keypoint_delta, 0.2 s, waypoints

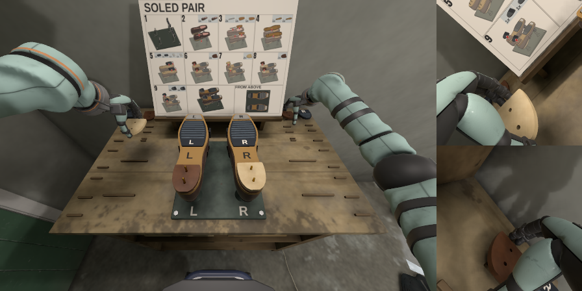R 310 404 513, 0 100 -3, -12 3 99, 81, tips 13 -11 103, 18 89 104, 4 90 105. L -237 275 307, -1 100 1, 1 1 -100, 55, tips 13 -5 105, 18 -72 106, 4 -72 105. Base. Head 0 33. Camera 421, 0 76 64, 100 0 0

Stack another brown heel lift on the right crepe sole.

R500501502499503507499497507t500500500i500500501m500500500 L535479467502500513502501483t501486500i500508500m500506499 E499499
